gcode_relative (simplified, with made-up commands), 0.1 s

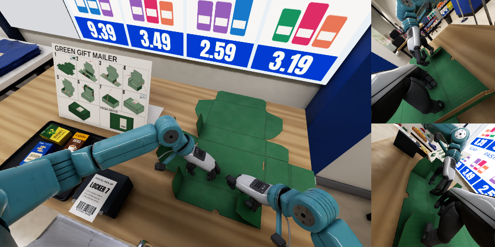R 377 -68 21, 6 11 -99, 49 86 12, 27, tips 16 17 107, 16 75 107, 6 44 74. L 406 62 18, 1 0 -100, -11 99 0, 41, tips 14 -19 124, 21 -74 126, 4 -75 125. Base. Head 19 50. Camera 144 26 596, 61 21 -77, 33 -94 0

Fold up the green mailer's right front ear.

T1 G91 G1 X-0.2 Y-0.8 Z2.8 A0.0 B0.0 C0.0 S26.9
T2 G91 G1 X0.0 Y0.0 Z0.0 A0.0 B0.0 C0.0 S40.8
